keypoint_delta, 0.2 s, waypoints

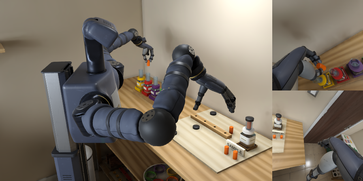R 244 468 932, 0 100 0, 100 0 -9, 96, tips 15 -12 123, 21 106 124, 4 106 125, -13 107 122, -28 104 102. L 50 595 1942, 0 100 0, -83 0 -56, 13, tips 15 -32 124, 23 -60 125, 6 -60 125, -10 -42 59, -21 -41 53. Base. Camera 857, -2 39 92, 100 5 0

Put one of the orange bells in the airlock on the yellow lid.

R500500500 L467501543510500508488500494t500494499i500503499m500502499r500500500l501501500 B500500500
